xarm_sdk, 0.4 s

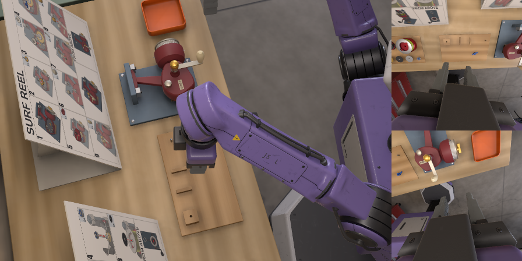R 427 -336 231, 0 0 -100, 8 -100 0, 42. L 480 36 251, 7 -4 -100, -4 -100 4, 36. Base. Camera 491 477 1321, -1 -42 -91, -100 8 -3
right.set_servo_cartesian([427.0, -335.7, 230.7, 180.0, 0.1, 4.7])
right.set_gripper_position(379)
left.set_servo_cartesian([480.4, 36.3, 250.6, 177.8, -4.2, -2.2])
left.set_gripper_position(323)
base.move(0.0, 0.0, 0.0)

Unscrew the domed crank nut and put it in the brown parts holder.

right.set_servo_cartesian([496.7, -276.0, 176.1, 180.1, -0.2, 24.9])
right.set_gripper_position(271)
left.set_servo_cartesian([459.0, -31.9, 214.1, 170.5, -27.8, -12.6])
base.move(0.1, 0.0, 0.0)
